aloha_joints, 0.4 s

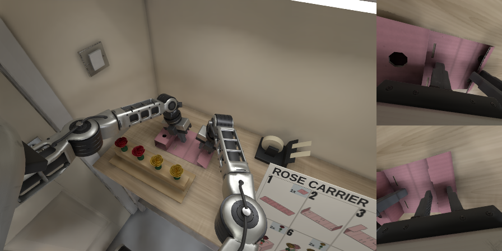R joints 82 1 -92 32 -85 72 28, 619 -40 33, 9 20 -97, 3 -98 -20, 35. L joints 81 4 -97 25 110 -70 19, 624 72 16, 5 -31 -95, 2 -95 31, 0. Torso joints 402. Camera 227 -150 655, 57 29 -77, 47 -88 2
[1.419, 0.067, -1.700, 0.441, 1.922, -1.222, 0.328, 0.00, 1.433, 0.025, -1.597, 0.553, -1.481, 1.258, 0.481, 0.31, 0.402]

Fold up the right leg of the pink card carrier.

[1.408, 0.052, -1.698, 0.415, 1.925, -1.222, 0.312, 0.00, 1.379, 0.045, -1.489, 0.441, -1.363, 1.260, 0.297, 0.08, 0.402]
